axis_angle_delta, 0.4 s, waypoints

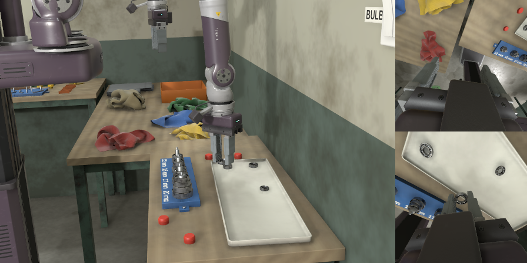R 429 -195 77, 2 0 -100, 59 -81 1, 28. L 361 249 332, 0 0 -100, 0 -100 0, 94. Base. Camera 82 -1241 473, 25 93 -28, 96 -27 -4

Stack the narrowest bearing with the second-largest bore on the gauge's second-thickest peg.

right position: -9.0 1.7 1.7; rotation: 0.14 0.99 -0.07 0.5; gripper: 1.7
left position: 0.0 0.0 0.0; rotation: 0.17 -0.98 -0.06 0.1
